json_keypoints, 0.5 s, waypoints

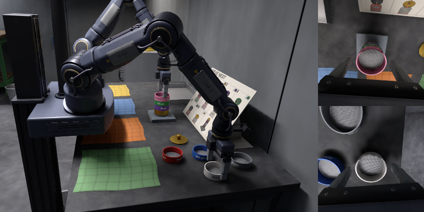R 518 -413 40, 0 1 -100, 1 -100 -1, 102. L 438 105 145, 0 0 -100, 0 -100 0, 99. Base. Camera 133 -1077 552, 22 90 -37, 97 -22 5
{"right": {"points": [518.0, -413.9, 159.7, 517.7, -352.0, 40.0, 518.8, -474.4, 39.4]}, "left": {"points": [438.6, 105.6, 265.3, 438.4, 45.8, 145.5, 438.3, 164.8, 145.1]}, "base": [0.0, 0.0, 0.000]}

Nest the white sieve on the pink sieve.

{"right": {"points": [518.6, -412.7, 142.8, 518.4, -351.7, 22.7, 518.5, -474.1, 22.9]}, "left": {"points": [438.2, 105.3, 285.7, 438.2, 45.7, 165.7, 438.1, 164.6, 165.6]}, "base": [-0.1, 0.0, 0.000]}
